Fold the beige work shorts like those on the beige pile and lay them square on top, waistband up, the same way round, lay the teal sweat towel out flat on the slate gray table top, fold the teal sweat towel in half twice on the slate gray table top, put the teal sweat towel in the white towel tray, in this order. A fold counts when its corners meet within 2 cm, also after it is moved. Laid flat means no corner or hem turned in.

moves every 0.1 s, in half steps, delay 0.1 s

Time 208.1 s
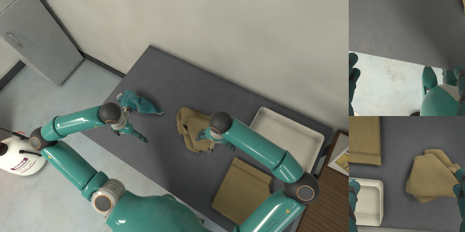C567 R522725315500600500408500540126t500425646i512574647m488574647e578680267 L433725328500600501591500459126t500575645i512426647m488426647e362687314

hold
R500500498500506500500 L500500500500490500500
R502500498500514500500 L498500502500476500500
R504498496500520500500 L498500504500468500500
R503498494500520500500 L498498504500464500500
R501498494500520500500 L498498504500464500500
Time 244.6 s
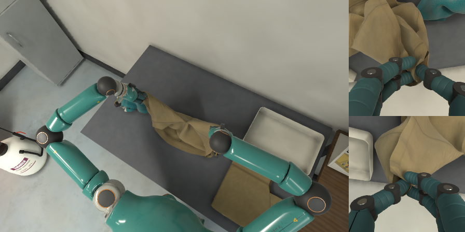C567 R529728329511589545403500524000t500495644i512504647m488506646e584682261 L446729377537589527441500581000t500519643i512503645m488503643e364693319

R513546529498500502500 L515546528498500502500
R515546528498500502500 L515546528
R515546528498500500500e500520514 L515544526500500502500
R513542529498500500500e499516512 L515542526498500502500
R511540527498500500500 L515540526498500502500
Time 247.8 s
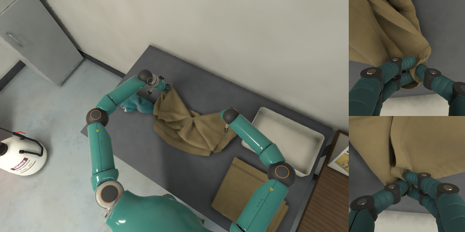C567 R547780369510591541403499524000t500494644i512504646m488506646e577712281 L467778415534591525441500581000t500518643i512502645m488502644e398714344

Rt500466502i500531500m500529501 Lt500524503i500466502m500467503
Rt500475501i500525500m500524500 Lt500517502i500472500m500473500
Rt500489500i500512500m500512500 Lm500486500
Ri500505500m500505500 Li500493500
hold
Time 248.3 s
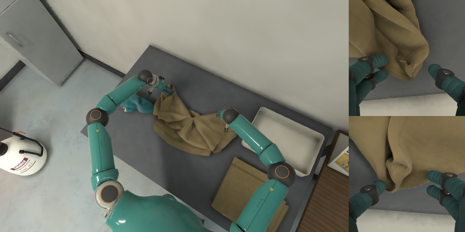C567 R547780369510591541403499524059t500461645i512537647m488538647e577712281 L467778415534591525441500581059t500539646i512463647m488463647e398714344

hold
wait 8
R500488498t500495500i500505500m500505500 L500488498t500505500i500495500m500495500
R500476496t500487500i500513500m500513500 L498474498t500513500i500487500m500486500e500480500
R498464496t500479500i500521500m500521500 L498464496t500521500i500479500m500478500
R497460494t500481500i500521500m500521500 L500458496t500520500i500479500m500479500
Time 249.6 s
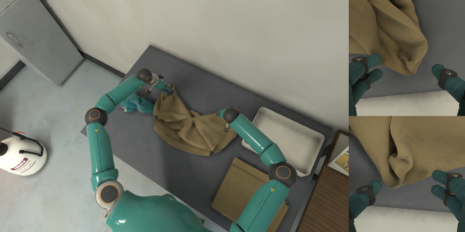C567 R547777368510591541403499524074t500453646i512545647m488545647e578711280 L466774415534590525441500581075t500547646i512455647m488455647e398712343

R497454494t500486500 L498454496t500514499i500486499
R498450496e499466494 L497450494
R497448494e499468494 L497448494
R497448492e501476494 L497448492
R497452490e501478494 L497450492
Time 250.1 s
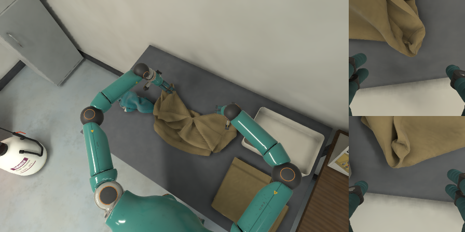C567 R546763367510591541403499524109t500436646i512563647m488563647e578704278 L466761413534590525441500581109t500564645i512438647m488438647e396706342

R499454490e503474490 L495454493
R497460492 L497460492
R495468491498500500500 L497470490498500502500
R493472489494498501500 L497472488496500504500
R492476485490498501500 L494476483493498507500
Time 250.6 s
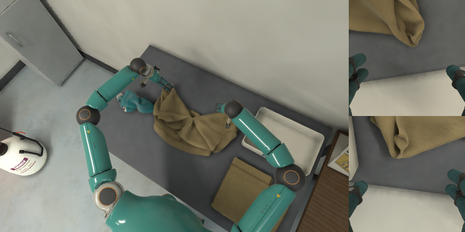C567 R545752364510591540403500524110t500436646i512563647m488563647e578698276 L465750410533591524441500581110t500564645i512437646m488438647e394701341

R488480479488498503500 L491478477493498509500
R485482474488498503500 L491482471493498509500
R482480468490498501500 L488482463493498509500
R478480464490498501500 L485482457491498509500
R475482461488498501500 L485480453491498509500
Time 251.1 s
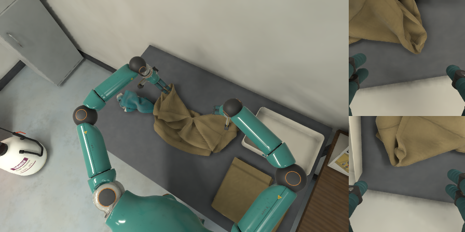C567 R541747357507595531402500522110t500436646i512563647m488563647e578695276 L462744402526595519439500579110t500564645i512437646m488438647e393697339

R475484457488500503500 L484482451493498509500
R472484453488500503500e499480492 L484484448493500509500
R470484451488498501500 L481484444493500509500
R468484451488498501500 L481484442491498509500
R468484451488498503500 L481484442491498509500
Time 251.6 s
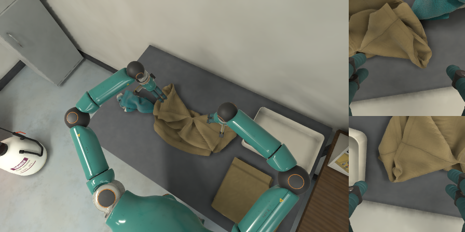C567 R532742342505598520402501520110t500436646i512563647m488563647e578690273 L456739386516598512438501578110t500564645i512437646m488438647e386693335

R470486449486498504500 L481486440491498511500
R470486449488498501500 L481486440493498509500e480484484
R468488449488498501500 L481486442493498509500e482484484
R468488451488498503500 L481488442491498509500e484488486
R470490453488498503500 L482490446491498509500
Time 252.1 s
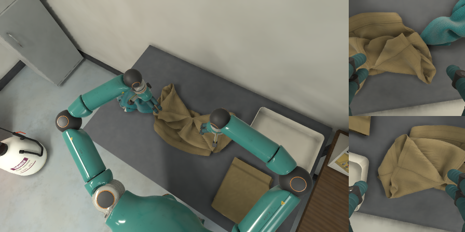C567 R525739329503599510402501519110t500436646i512563647m488563647e578687272 L451736371508599507436500577110t500564645i512437646m488438647e382690331

R473488455488498501500e494484497 L484490448491498509500
R475492459488498501500 L484492451491498509500
R476492463488498503500 L487490455493500509500
R478492466488498503500 L487492461493500509500
R481494472488498501500 L490494467491498509500
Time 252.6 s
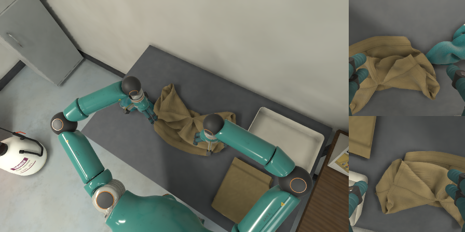C567 R517736317500600500401500517110t500436646i512563647m488563647e576684272 L446733357500600500435500576110t500564645i512437646m488438647e378688329

R485494478488498501500 L491494473491498509500
R488494483488498503500 L493494479493498509500
L497496488
R498500496 L500500496498500502500
hold
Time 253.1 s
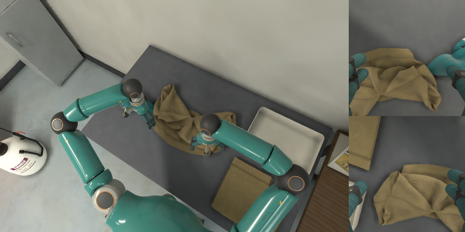C567 R514735313499600491401500515110t500436646i512563647m488563647e575684273 L444732352493600494434500575110t500564645i512437646m488438647e379687329

hold
R500506502500488500500t500506500i500497500m500497500 L502506502500510500500t500494500i500505500m500503499
R502510502500476500500t500514500i500489500m500489500 L502510502500522498500t500486500i500512500m500511499
R500512502500472502500i500489500 L502514502500526498500i500512500m500511500
R500514502502472502500i500489500m500489500e502506502 L500516502500526498500i500512500m500512500
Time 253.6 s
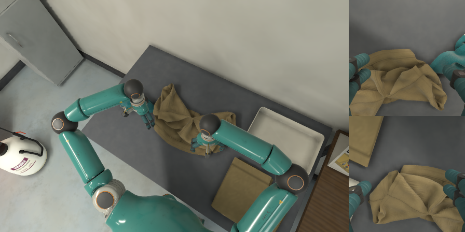C567 R514736313499600491400500504095t500444646i512557647m488557647e575685274 L444733352493600495442500582095t500556645i512444646m488444646e379688329

R500518502502472500500i500489500m500489500 L502518502500526498500t500496500i500512500m500513500
R500518502502474500500t500502500i500489500m500489500 L502520502500526498500t500497500i500512500m500512500
R500520502500474502500t500504500i500489500m500489500 L502522502500526498500t500495500i500512500m500512500
R500522504500472502500t500507500i500489500m500489500 L502522502500526498500t500493500i500512500m500512500
R500524502502472502500t500509500i500488500m500488500 L504524504502526496500t500491500i500512500m500512500
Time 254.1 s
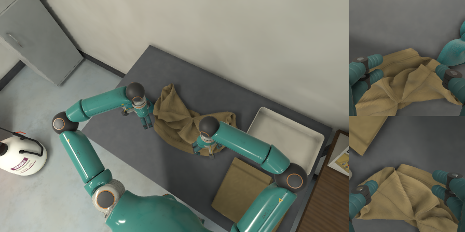C567 R514742314500600493403499475070t500453646i512540647m488540647e576690275 L445739352493600496467501594067t500547645i512463646m488463646e378690330

R500524502502472502500t500509500i500488500m500488500 L504526504502526498500t500491500i500505500m500505500
R500522502502472500500t500508500i500495500m500495500 L502526502500526498500t500489500i500505500m500505500
R500524504502472500500t500511500i500495500m500495500 L502526502500526498500t500488500i500503500m500503500
R500526504502474502500t500503499i500497499m500496499e502512502 L502528504500526498500t500497500i500504500m500504500e498502500
R500526504500474502500t500513497i500488497m500488497 L504528504500526498500t500488497i500512497m500513497
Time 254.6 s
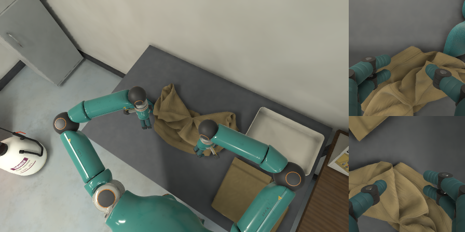C567 R514748314501600495412499453047t500465646i512530647m488530647e576694277 L446746353495600498489501599045t500533645i512471647m488470647e378692330

R502526502500472502500t500505500i500499500m500499500 L504526502500524498500t500498500i500501500m500501500
R500526502502472500500t500510499i500494499m500494499 L502528502500524498500t500488498i500507499m500507499
R500524504502474500500t500499501i500505501m500505501 L504528504500526498500t500501501i500495501m500495501
R500524504502474502500 L504526504500526498500t500502501i500496501m500496501
R500524502502472502500t500497501i500504501 L504526502500526498500
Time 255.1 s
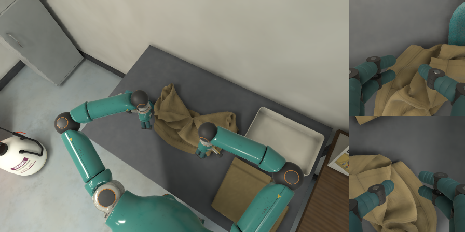C567 R515755315501600496429498430036t500472645i512526646m488526646e577699278 L447755354496600499516502599035t500527645i512475646m488475646e378695331

R500524502502472502500 L502526502500526498500
R500522502500472502500 L502524502500526498500
R502520502500472500500 L502522504500526498500
R500518502502472500500e502504500 L502520504500526496500
R500518502502474502500 L502518502500524496500
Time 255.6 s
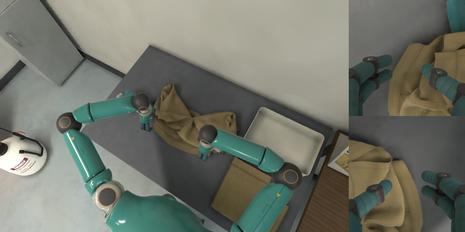C567 R515761316501600498450499413040t500471646i512528647m488528646e578703278 L448761355498600499540501592040t500529645i512472647m488472647e378697332

R500516502502474502500 L500516500502524498500
R502514502500472502500 L502516502502526498500
R500512502500472500500 L502512502500526498500
R500508502502476500500 L500510500500524498500
R500504500502484500500 L500506500500516500500
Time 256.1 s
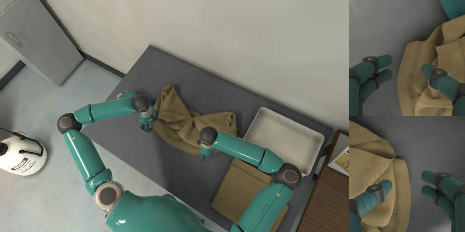C567 R515765316501600499472500404040t500471646i512528647m488528646e579705278 L448764355500600500559500581040t500529645i512472647m488472647e377699332

hold
L500498500500500500500
hold
R500502500 L500502500
R498512500 L504510502
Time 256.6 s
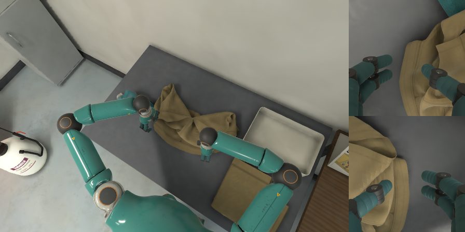C567 R515765316501600500476500403040t500471646i512528647m488528646e579706278 L448765355500600500563500578040t500529645i512472647m488472647e377699332

R498526500 L506518501500502500500e504500504
R496536500 L506526501500504500500e507504505
R496542500 L508532503e507508507
R496546500 L508536503500504500500e509512509
R496544500 L508536503e509514509
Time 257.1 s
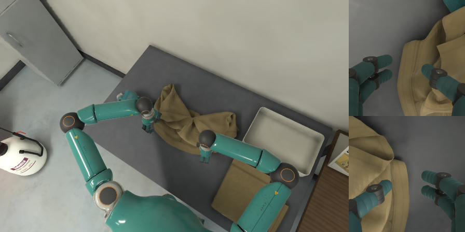C567 R514774316501600500476500403040t500471646i512528647m488528646e579710279 L450771356500600500564500577040t500529645i512472647m488472647e379701333

R496540500 L506536501500502498500e509512507
R496532500 L504530502500502498500
R498526500 L502526502
R500520502 L502524502
R501518506 L502524502
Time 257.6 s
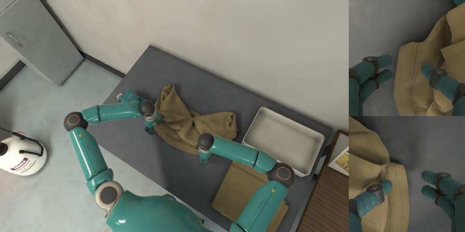C567 R513783317500600500476500403040t500471646i512528647m488528646e578716280 L452780356501600500566500575040t500529645i512472647m488472647e381704335

R501516506 L502522502
R503514506 L500520502
R503514508 L500520502
R503512508 L502518502
R501510506 L502516502
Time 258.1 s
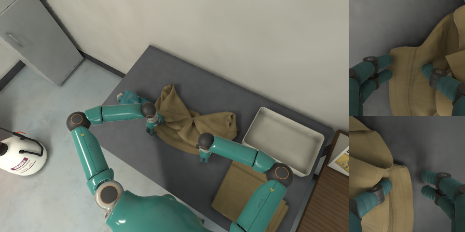C567 R514787319500600500476500403040t500471646i512528647m488528646e577719281 L452786357501600500566500575040t500529645i512472647m488472647e382707337

R500508504 L500514500
R502508504 L500510500
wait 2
Rt500497501
R500506500t500496501
Rt500502501i500496500m500496500 Lt500496500i500504500m500504500
Rt500503501i500495500 Lt500495500i500505500m500505500
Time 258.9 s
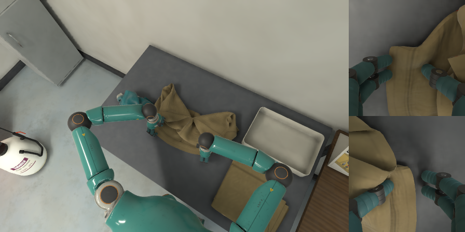C567 R514788319501600501476501403037t500473645i512528647m488528646e577719281 L452788357501600500566499575040t500529645i512472647m488472647e383708337

Rt500503501i500495500m500496500 Li500505500
Rt500504500i500495500m500496500 Lt500495500i500505500m500505500
Rt500505500i500495500m500496500 Lt500495500i500505500m500505500
Ri500495500m500496500 Li500505500m500505500
Rt500504500i500495500m500496500 Lt500495500i500505500m500505500
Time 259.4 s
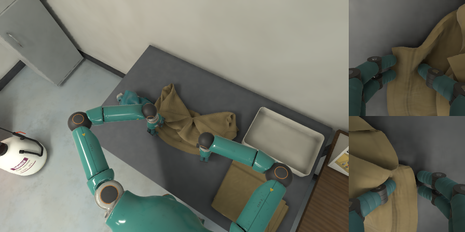C567 R514788320501600501476501403026t500478645i512521647m488522646e577719281 L452788357501600500566499575027t500522645i512479647m488479646e383708337

Rt500504500i500495500m500496500 Lt500495500i500505500m500505500
Rt500504500i500495500m500496500 L498504500i500505500m500505500
Rt500504500i500495500m500496500 Lt500495500i500505500m500505500
Rt500504500i500494500m500496500 Lt500495500i500506500m500505500
Rt500504500m500495500 Lt500495500i500506500m500505500
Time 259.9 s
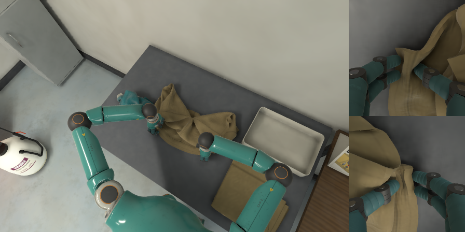C567 R514788320501600501476501403016t500482645i512514647m488517646e577719281 L452788357501600500566499575016t500518646i512485647m488485647e383708337

Ri500494499 Lt500495500i500506500m500505500
Rt500504500i500494499m500495500 Lt500494500i500506500m500505500
Ri500494500m500495500 Lt500494500i500506500m500505500
Rt500504500i500495500m500495500 Lt500499499i500507499m500506499
Rt500499501i500495500m500495500 Li500508499m500506499
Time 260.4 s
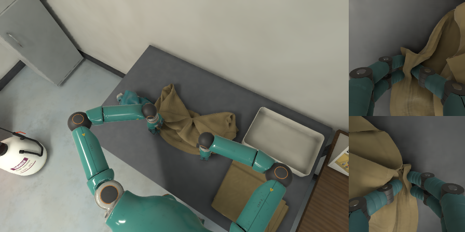C567 R514788320500600501476501403006t500486645i512507647m488510647e577719281 L453788357501600500566499575006t500513646i512491648m488490647e383707337

Ri500494500m500495500 Lt500500499i500508499m500507499
Rm500495500
Rm500495500 Lt500499500i500502499m500506500
Rm500494500 Lt500497499i500504498m500502499
Rt500506498i500493497m500495498 Lt500486494i500513494m500511495
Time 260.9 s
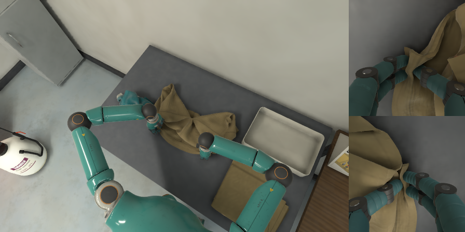C567 R514788320501600501476501403001t500485645i512503648m488505647e577719281 L452788357501600500566499575005t500516646i512495648m488494648e382707337

Rt500518493i500484492m500487493 Lt500475487i500522488m500519489
Rt500528485i500477486m500479487 Lt500468481i500527484m500525485
Rt500529483i500476484m500478486 Lt500469482
Ri500477485 Lm500522487
hold
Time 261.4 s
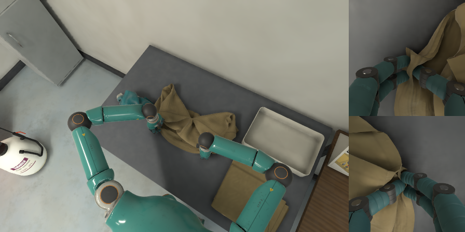C567 R514788320500600500476501403000t500489644i512500646m488502646e577719281 L452788357501600500566499575000t500514645i512497647m488497646e383708337

hold
R502498498498502500500 L498496498
R502488498 L496488498500498502500
R500478498500502500500e502480498 L496480496500496500500
R498472496500504500500 L495474495500494500500
R497470494 L493468495
R499466494500502500500 L493466495500496500500
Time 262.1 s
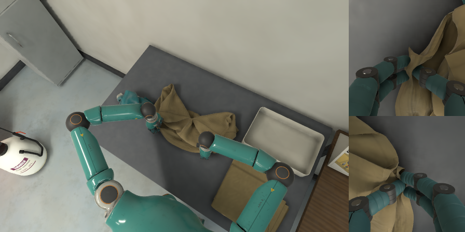C567 R514783319500600500474500403000t500489644i512499646m488502646e577715281 L451783356500600500564500577000t500514645i512497647m488497646e381705336

R500462496500504500500 L493464495500496500500
R499462494 L491462493500496500500
R499462494500502500500 L491462495500496500500
R499464494498502500500 L493462495498496502500
R499466494498504500500 L495464495498496502500
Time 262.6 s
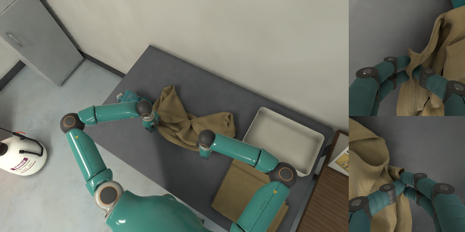C567 R514774317500600500472500404000t500489644i512499646m488502646e578711280 L449774355501600500561499579000t500514645i512497647m488497646e378702333

R498466496 L493466495500496500500
R500468496500502500500 L493470495500496500500
R500472496500504500500 L495474495500496500500
R500478496 L496480496500494500500
R500484498500502500500e502484496 L496484498
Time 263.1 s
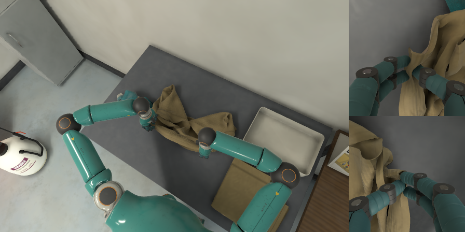C567 R513764316500600499469499405000t500489644i512499646m488502646e578706279 L448764353500600500557500582000t500514645i512497647m488497646e376699331

L498492500500498500500
R500498500
L500500500
hold
hold
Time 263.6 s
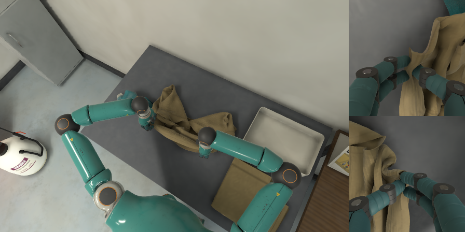C567 R513763316500600499468499405000t500489644i512499646m488502646e578704279 L447763353500600500556500583000t500514645i512497647m488497646e375698331

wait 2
R500498500 L500498500
R498488498502504500500 L498488500502500500500
R496476498506506497500 L496476500506500497500
R496466498508506497500 L496466500505498495500
R494460499506506497500 L496460500505498495500e488482485
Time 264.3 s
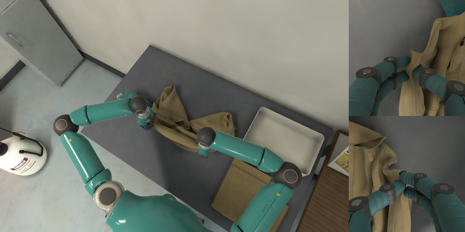C567 R513759316501600502465502406000t500489644i512499646m488502646e578703278 L447759353501600503556497583000t500514645i512497647m488497646e375698330

R494456499506506497500 L494456501506500497500
R494452499506504497500 L494452501506500497500
R492446499506506497500 L494446503505500495500
R492442499506506497500 L494442503505500495500
R492442499508506497500e487460493 L494440501506498497500
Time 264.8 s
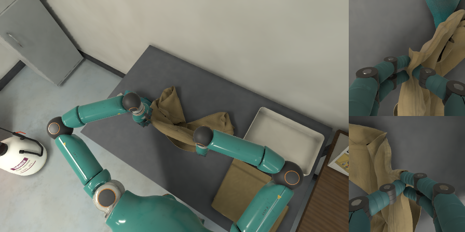C567 R511744316504600508460509409000t500489644i512499646m488502646e575694278 L445744353506600508555490583000t500513645i512497647m488497646e371693325

R492440499508506497500 L494440503506498497500
R492438497506506497500 L494440503506500497500
R492438497506506497500 L494438503505500495500e495482489
R492440499505506495500 L494440503505498495500
R492440499506506497500 L494440501506498497500
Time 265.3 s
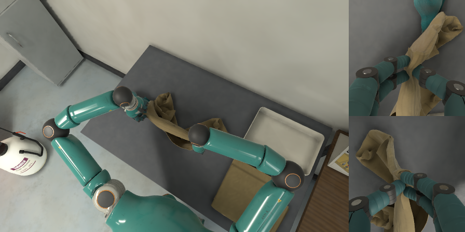C567 R509728315508599514455516412000t500489644i512499646m488502646e571683276 L444727354509599514554484583000t500514645i512497647m488497646e370689323

R494444499506506497500 L492444501506500497500
R496444500508506497500e485466490 L494444501507500495500
R494446499509504495500e482454482 L494446501509500495500
R494446499511502493500e481446474 L494446501511500495500
R494446499511502493500e479454478 L496446502511500493500
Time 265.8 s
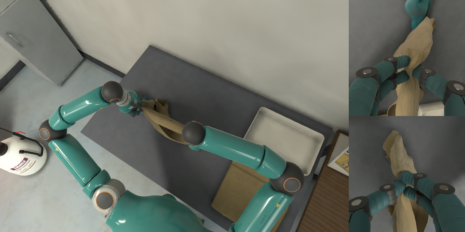C567 R507712315512597522453525415000t500489644i512499646m488502646e566672272 L442712355513597521553475581000t500514645i512497647m488497646e369686321

R494444499511502493500e480464484 L496444502511500493500
R494442499513502492500 L494442501511500493500
R494440499513502492500 L494442501511500493500
R494440499511500493500 L494440501513500492500
R494440499511500493500 L496440500513500492500
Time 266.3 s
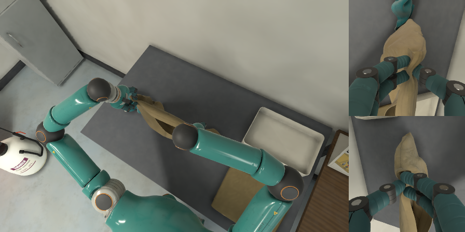C567 R506698315518593531453536419000t500489644i512499646m488502646e562665269 L441698355519593530551464578000t500514645i512497647m488497646e369684320

R496440498513502492500 L494440503511500493500
R496440498513502492500e476468481 L494440503511500493500
R494440499511502493500e474470481 L496442500511500493500
R494442499511502493500e474474483 L496442500513500492500
R494446501513502492500e476476485 L494444501513498492500
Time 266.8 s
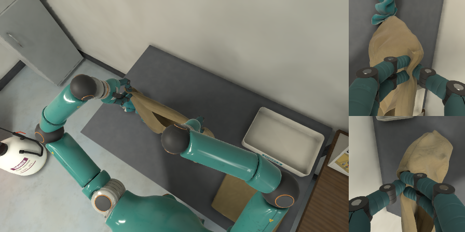C567 R504681315525588541455548424000t500489644i512499646m488502646e555657265 L440681356526588540548452574000t500514645i512497647m488497646e370681319

R496446500513502492500e476478485 L494446501511498493500
R496450498511502493500e476480485 L496450500511500493500e503484494
R496454498511502493500 L496454500513500492500
R496454498513502492500 L496454500513500492500
R496460498513502492500 L496460500511500493500
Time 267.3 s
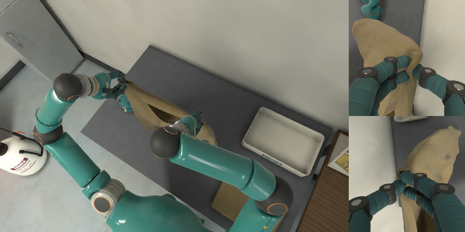C567 R503666315532580551458560432000t500489644i512499646m488502646e547650260 L439666356532580551543440567000t500514645i512497647m488497646e372677317

R496464498511502493500 L498464500511500493500
R498468498511502493500 L498468500513500492500
R498474498513502492500 L496474500513500492500
R498480500511502493500 L496480498511500493500
R498488500507500495500 L498488500
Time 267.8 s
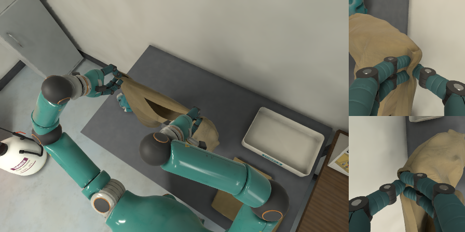C567 R502659315537572558461569439000t500489644i512499646m488502646e544648258 L438658356537572558539431561000t500514645i512497647m488497646e372676317

hold
L502500500502500500500
hold
hold
hold
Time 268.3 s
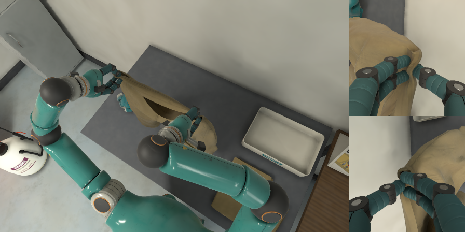C567 R502658316538571560462571441000t500489644i512499646m488502646e544647257 L438657356538570560538429559000t500514645i512497647m488497646e371676316

hold
hold
hold
hold
hold
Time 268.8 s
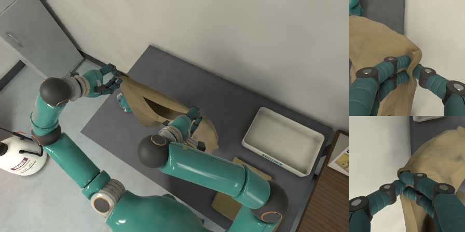C567 R502658316538571560462571441000t500489644i512499646m488502646e544647257 L438658356538570560538429559000t500514645i512497647m488497646e371676316

hold
hold
hold
hold
hold
